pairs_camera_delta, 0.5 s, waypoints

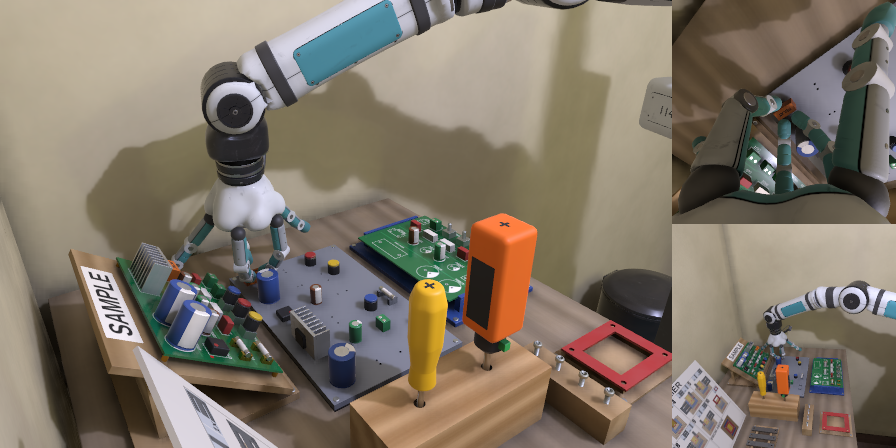R -121 59 754, 0 82 58, 53 49 -69, 20, tips 0 -18 146, 106 -34 136, 11 14 146, -10 15 146, -110 -36 132. Base. Camera 420, -3 -89 -45

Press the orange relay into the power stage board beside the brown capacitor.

position x=+1 y=+9 z=+4 grip=-8 thumb thumb_x=+0 thumb_y=+5 thumb_z=+0 index index_x=+7 index_y=-2 index_z=-7 middle middle_x=-2 middle_y=-3 middle_z=+0 ring ring_x=+0 ring_y=-2 ring_z=+0 little little_x=-2 little_y=-1 little_z=-3 | base forward=+0 left=+0 turn_left=+0.0
